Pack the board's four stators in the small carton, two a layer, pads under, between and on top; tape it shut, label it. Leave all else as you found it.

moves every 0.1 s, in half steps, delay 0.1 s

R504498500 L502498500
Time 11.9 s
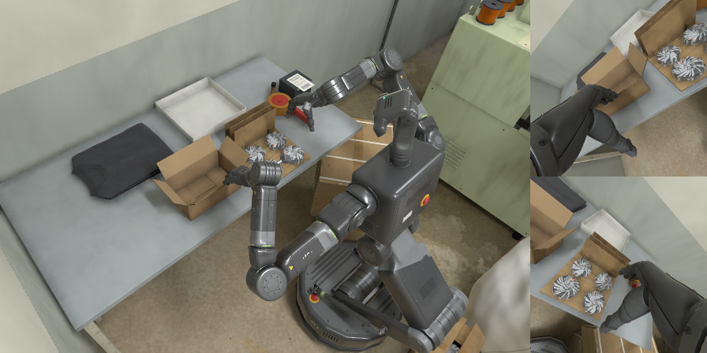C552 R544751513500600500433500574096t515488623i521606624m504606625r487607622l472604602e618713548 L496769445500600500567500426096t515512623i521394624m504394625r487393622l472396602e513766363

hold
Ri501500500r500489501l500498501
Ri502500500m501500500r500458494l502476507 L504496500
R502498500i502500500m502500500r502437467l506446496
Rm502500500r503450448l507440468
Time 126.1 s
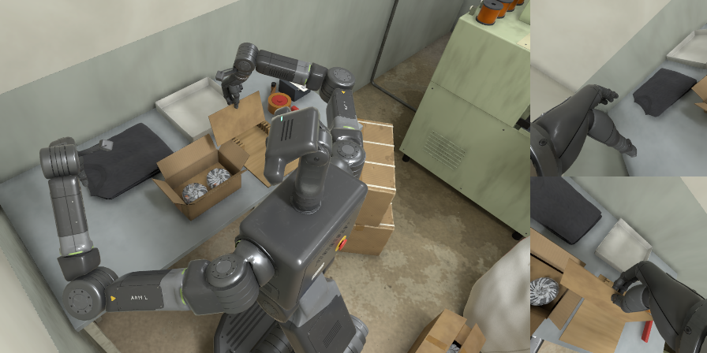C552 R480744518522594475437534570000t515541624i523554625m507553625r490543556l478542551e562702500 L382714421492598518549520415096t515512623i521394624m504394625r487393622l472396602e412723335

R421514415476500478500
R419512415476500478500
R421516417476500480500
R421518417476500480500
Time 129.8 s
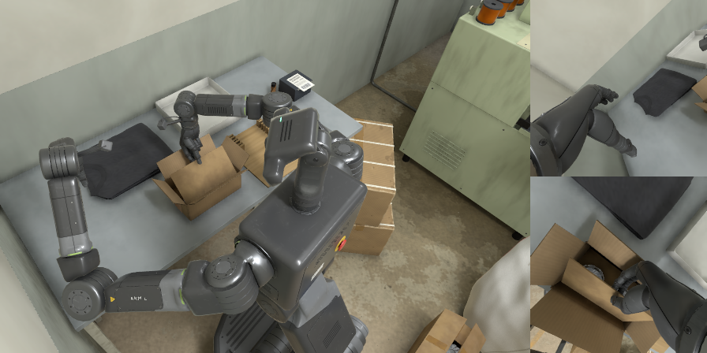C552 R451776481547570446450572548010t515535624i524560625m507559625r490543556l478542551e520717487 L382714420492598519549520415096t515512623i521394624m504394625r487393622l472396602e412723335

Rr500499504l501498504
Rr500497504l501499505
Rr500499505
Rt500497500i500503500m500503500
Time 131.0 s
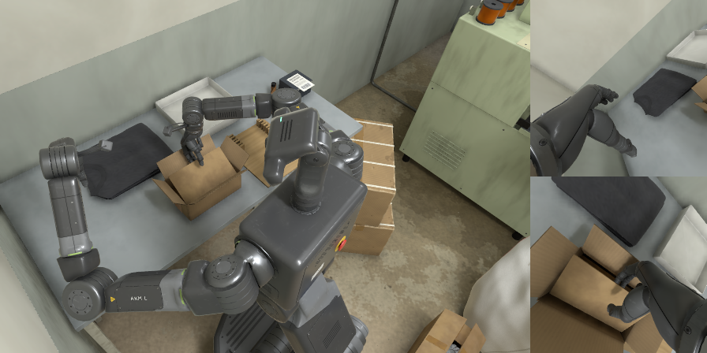C552 R451778481533587463441550563040t515519624i524575625m507575625r490540566l479539559e530716492 L382714420492598518549520415096t515512623i521394624m504394625r487393622l472396602e412723335

R502502500520502516500
R502502500516502512500
R502500498510502508500
hold
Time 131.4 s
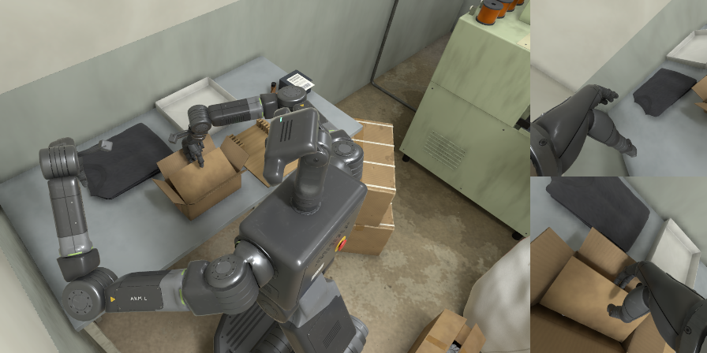C552 R450778482523594474437535570040t515519624i524574625m507575625r490540566l479539560e533716493 L382714420492598518549520415096t515512623i521394624m504394625r487393622l472396602e412723335

R502498500500500500500
hold
hold
R502474498
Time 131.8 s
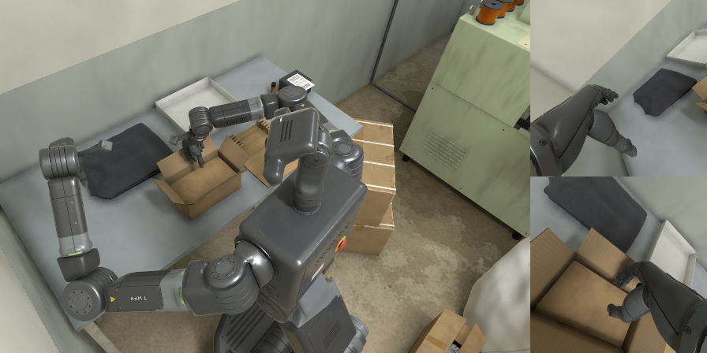C552 R450779482523594475437534570040t515519624i524574625m507575625r490540566l479539560e533716493 L382714420492598518549520415096t515512623i521394624m504394625r487393622l472396602e412723335

R502452498
R502440500
R504450500
R504468500
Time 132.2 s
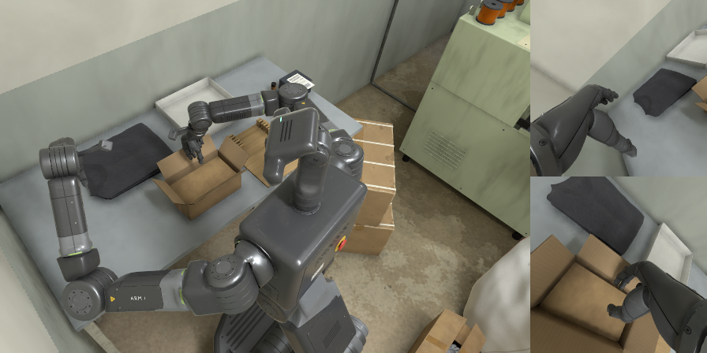C552 R450770482523594475437534570040t515519624i524574625m507575625r490540566l479539560e533712494 L382714420492598519549520415096t515512623i521394624m504394625r487393622l472396602e412723335

hold
hold
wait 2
Li501500500r500508501l500501501
Li502500500m501500500r500538496l502520507
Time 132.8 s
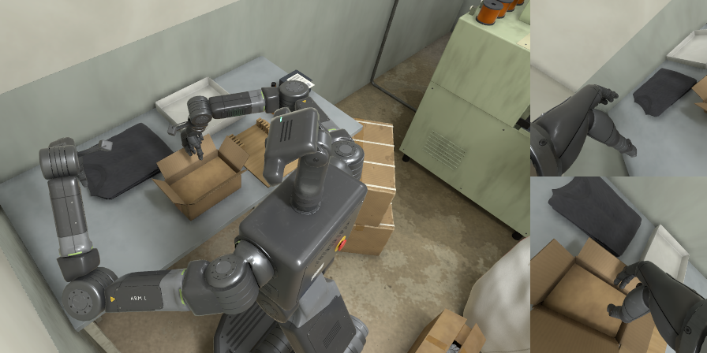C552 R450768482523594475437534570040t515519624i524574625m507575625r490540566l479539560e533712494 L382714420492598518549520415096t515512623i521394624m504394625r487393622l472396602e412723335

Li502500500m502500500r502563471l505552498
Lr502552450l507562471
Lr502525452l505540452
Lr501504474l502512464
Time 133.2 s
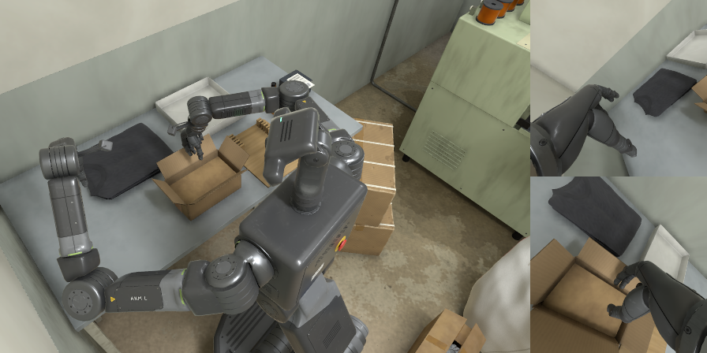C552 R450768482523594475437534570040t515519624i524574625m507575625r490540566l479539560e533712494 L382714420492598518549520415096t515512623i523394624m506394625r489459582l478458588e412723335

Ll500499483
hold
Rt500498500i500503500 Lr500500499
Rt499486501i500518499m499510500r499499504l500500501 Ll500500499
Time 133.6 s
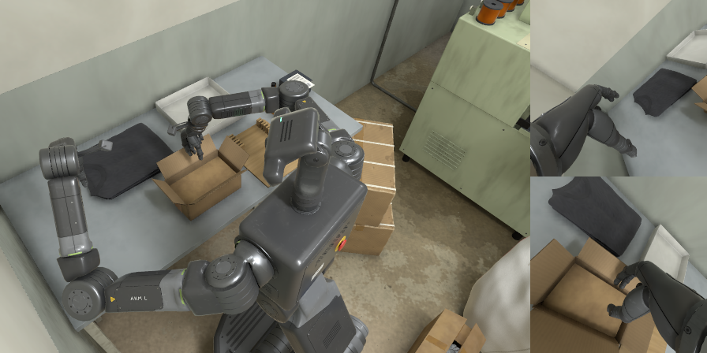C552 R450768482523594475437534570040t515519624i524574625m507575625r490540566l479539560e533712494 L382714420492598518549520415096t515512623i523394624m506394625r490460567l478461561e412723335

Rt500465497i499537493m499527497r498509528l500500515
Rt498456488i498544486m498543489r495544547l497520540
Rt499462483i497536483m498539486r497578535l492562538
Rt499478486i498520488r499578508l490583507
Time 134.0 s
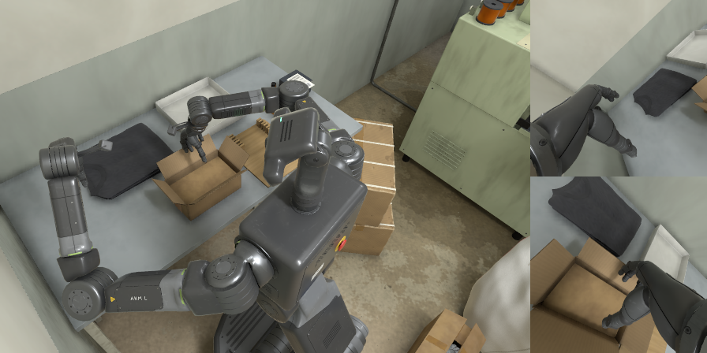C552 R450768482523594475437534570096t514480619i522616616m505610619r487564609l477547591e533712494 L382714420492598518549520415096t515512623i523394624m506394625r490460567l478461560e412723335

Rt501490492m499514492r502543493l494560487
Rt501496495r501516493l499524484
Rt501498497r500508496l500508491
R504496500500496504500 L514510506498500500500t500495501i500508501m500505500
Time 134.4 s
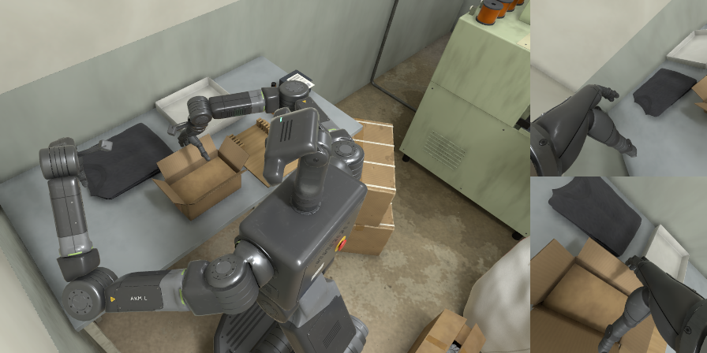C552 R450768482523594475437534570096t515464607i521629607m504629609r488626607l470620589e533712494 L382714420492598518549520415096t515512623i523394624m506394625r490460567l478461560e412723335

R510496504500486510500l500503497 L530532516496502498500
R518494510502476518500l500501498 L550558528494502498500t500496501i501507500m500505500
R522494514502472522500e562500518 L564572536492502498500t500493500i501505500m500505500
R524494514502468524500 L574582541490502496500i500505500m500505500
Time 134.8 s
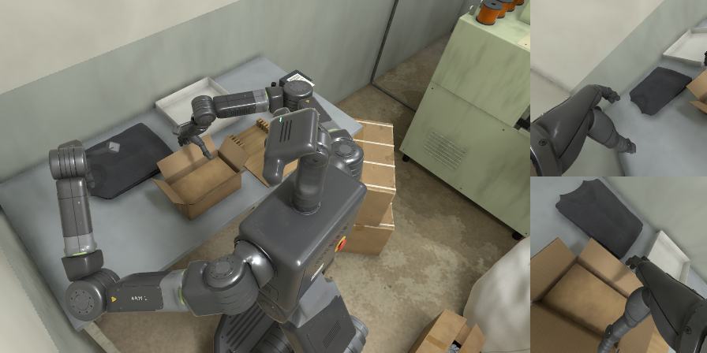C552 R452767483518596478427528563096t515464606i521629607m504630609r487631605l470624584e541712497 L388722424493599516549517414091t515507624i524404625m506399625r490460567l478461560e414729336

R524494514500466524500 L574586543490504496500t500495500i500506500m500505500
R524494514500466526500 L572586541490504496500t500494500i500506500m500505500
R522494514500466526500 L570584539490502496500t500494500i500506500m500505500
R524494514502466526500 L572586539490502496500t500494500i500506500m500505500
